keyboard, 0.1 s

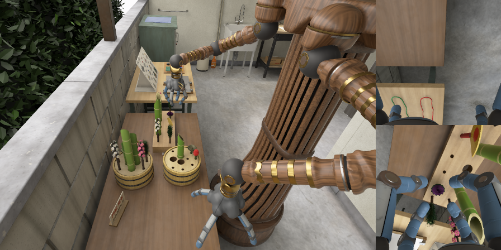R -55 750 1225, -2 100 -1, -95 -2 30, 60, tips 0 -41 179, 40 0 179, 0 39 178, -40 0 179. L 166 777 410, 0 100 1, 65 0 76, 195, tips 0 136 159, 138 0 162, 0 -138 162, -138 0 162. Base. Camera 1004, 3 62 79, 100 -5 0

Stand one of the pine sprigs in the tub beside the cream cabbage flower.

R> a7 w23
